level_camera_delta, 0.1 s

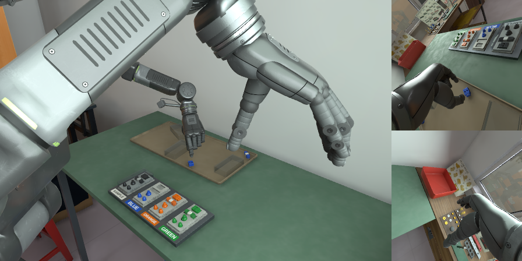R 100 189 333, 0 100 0, 99 0 -14, 96, tips 15 -12 123, 21 106 124, 4 106 125, -13 107 122, -28 104 102. L -41 594 1016, 1 100 -4, -22 4 97, 22, tips 15 -21 124, 15 -73 125, 7 -43 74, -10 -40 66, -21 -39 60. Base. Camera 661, -1 45 89, 100 3 0

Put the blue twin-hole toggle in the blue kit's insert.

R500500500 L500517503500497500500t500500500i500500500r500500500l501500499 B500500500
